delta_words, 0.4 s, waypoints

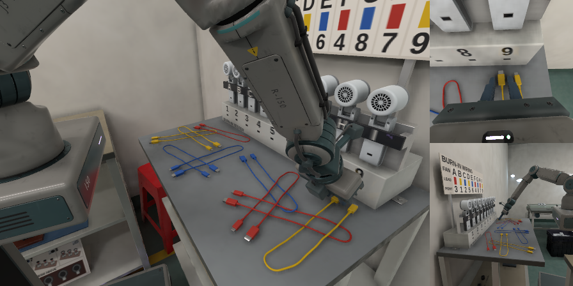R 253 354 384, 49 82 30, 53 0 -85, 26. Camera 1173, -3 46 88, 100 7 0

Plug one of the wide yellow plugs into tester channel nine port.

R down 7 tipaway 0
